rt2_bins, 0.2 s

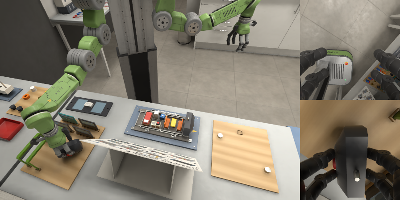R 502 -454 73, 0 0 -100, -98 -19 0, 41, tips 19 -28 147, 18 29 147, -18 28 147, -18 -28 147. L 150 589 200, 0 0 -100, 100 5 0, 69, tips 18 43 147, 18 -42 146, -18 -42 147, -18 42 146. Base. Camera 943 -117 776, -66 11 -74, 24 97 -6

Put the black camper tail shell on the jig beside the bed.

0 128 128 131 128 128 128 207 128 136 125 128 116 123 128 115 123 128 140 123 128 128 128 128 128 128 114 128 128 128 128 128 128 128 128 128 128 128 128 128 128 128
